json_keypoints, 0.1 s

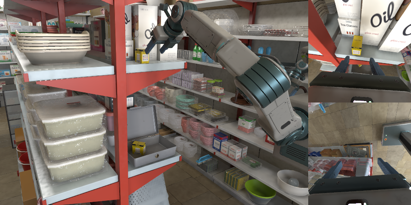R 442 -390 1313, 28 33 -90, -96 11 -26, 110. L 446 565 1610, 78 4 -63, 5 -100 0, 62. Camera -362 1070 1682, 81 -51 -29, -53 -85 2
{"right": {"points": [408.7, -429.5, 1420.7, 504.6, -396.5, 1329.4, 379.7, -382.7, 1295.8]}, "left": {"points": [352.6, 559.9, 1685.1, 448.2, 524.2, 1609.9, 443.9, 606.0, 1610.1]}}

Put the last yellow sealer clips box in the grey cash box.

{"right": {"points": [408.7, -429.6, 1420.5, 504.7, -396.6, 1329.3, 379.9, -382.8, 1295.6]}, "left": {"points": [365.5, 569.6, 1684.1, 460.9, 531.6, 1609.6, 458.4, 613.6, 1609.8]}}
